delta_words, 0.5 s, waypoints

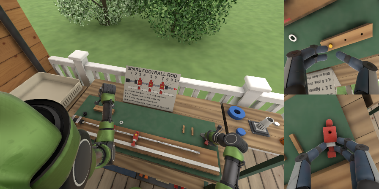R 425 802 345, 20 94 28, 81 0 -58, 20, tips 0 -21 145, 12 21 146, -12 12 146. L -253 757 581, 0 100 0, -75 0 66, 18, tips 0 18 130, 12 -17 131, -12 -17 131. Base. Head 29 47. Camera 837, 0 73 68, 100 0 0

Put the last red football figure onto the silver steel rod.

R left 1 up 33 near 2 tipaway 0 close 16t500508497i500494498m500492497 L right 0 open 1t500500500i500500500m500500500 B500500500
